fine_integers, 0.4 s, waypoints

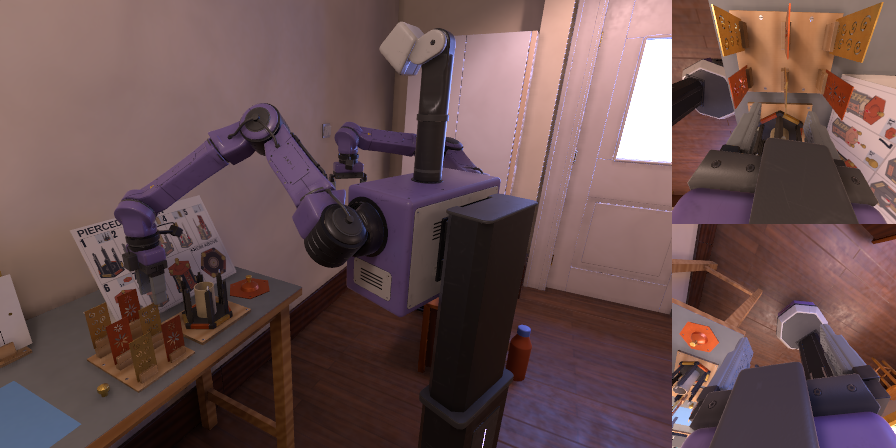R 488 -159 267, 0 0 -100, -48 -88 0, 94. L 449 501 150, 0 0 -100, 98 19 0, 60. Base. Camera -436 672 607, 72 -61 -33, -64 -77 1
48783,-15939,26687,30432,-7799,7,9400,44895,50079,15016,20004,24200,-14,5996,0,0,0

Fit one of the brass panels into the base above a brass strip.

48800,-15928,26680,30429,-7798,4,9400,44444,51610,11815,18053,25688,-6,6026,6,0,5
